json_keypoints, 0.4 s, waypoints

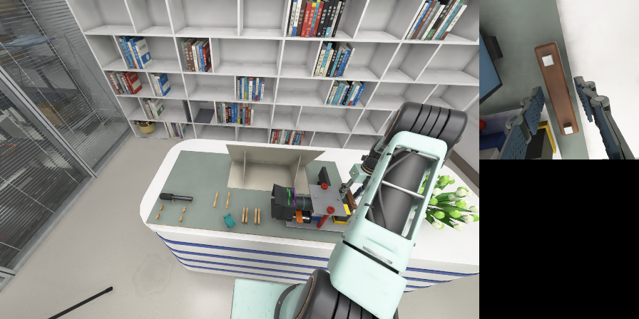R 525 -315 67, 0 0 -100, 4 -100 0, 49. Base. Camera 0 144 787, 69 7 -72, 11 -99 0
{"arm": {"points": [525.2, -315.1, 186.9, 523.6, -280.8, 66.8, 526.1, -349.7, 66.9]}, "base": [0.0, 0.0, 0.000]}

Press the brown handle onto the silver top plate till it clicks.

{"arm": {"points": [525.2, -315.2, 186.6, 524.2, -297.8, 66.5, 525.5, -332.8, 66.6]}, "base": [0.0, 0.2, 0.000]}
